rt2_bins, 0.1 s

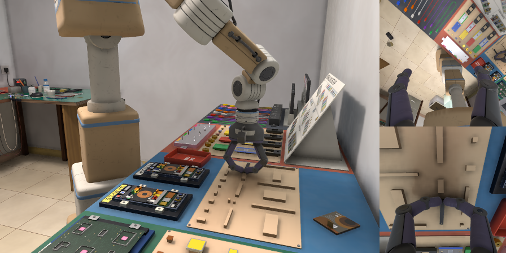R 292 -410 808, 0 0 -100, -69 73 0, 3, tips 0 -10 130, 0 9 131. L 397 99 1287, 0 0 -100, 0 -100 0, 126, tips 0 75 146, 0 -74 147. Base. Camera -168 -1044 1145, 41 88 -26, 91 -42 0

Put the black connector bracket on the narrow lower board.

0 127 128 134 128 128 128 255 128 128 128 128 128 128 128 128 128 128 128 128 0 128 128 128 128 128 128 128 128 128
